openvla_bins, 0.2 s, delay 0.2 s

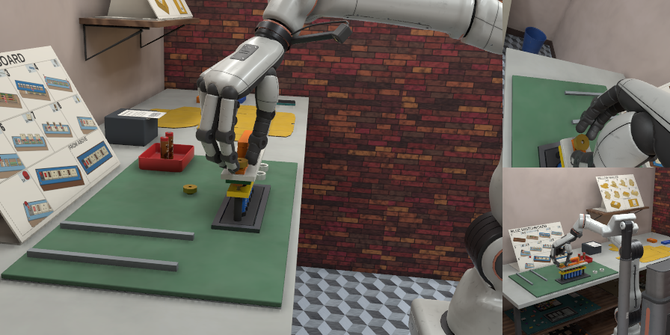R -18 -19 836, -5 95 31, -73 18 -66, 28, tips 21 42 177, 34 92 178, 9 91 177, -14 57 92, -30 54 81. Base. Camera 368, 4 -95 -30

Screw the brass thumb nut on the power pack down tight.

128 128 128 128 128 128 53 128 128 128 128 128 128 128 128 128 128 128 128 127 128 129 128 128 128
